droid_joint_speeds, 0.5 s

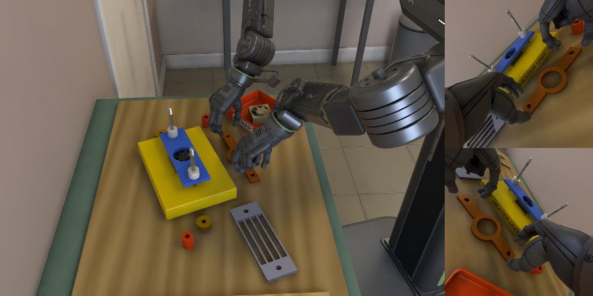R joints 75 44 -118 104 23 -39 78, 492 -144 52, 0 0 -100, 93 37 -1, 36, tips 12 15 105, 20 64 106, 5 64 106, -8 34 56, -18 33 50. L joints 76 17 -120 100 26 -64 106, 473 5 52, 0 0 -100, -99 11 0, 37, tips 12 -14 105, 20 -65 105, 5 -64 106, -8 -34 55, -18 -33 50. Torso joints 833. Base. Camera 699 706 757, -16 -73 -66, -97 24 -3

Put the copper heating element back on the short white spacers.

[-0.12, -0.05, 0.04, -0.12, -0.09, 0.05, 0.03, 0.77, 0.001, 0.014, 0.000, 0.000, -0.010, 0.000, 0.000, -0.021, -0.001, 0.000, 0.000, 0.000, 0.000, 0.000, 0.000, -0.10, -0.02, 0.00, -0.12, -0.08, 0.06, 0.00, 0.91, 0.001, -0.018, 0.000, 0.000, 0.017, 0.000, 0.000, 0.019, 0.000, 0.000, 0.000, 0.000, 0.000, 0.000, 0.000, 0.000, 0.000, 0.000, 0.000]
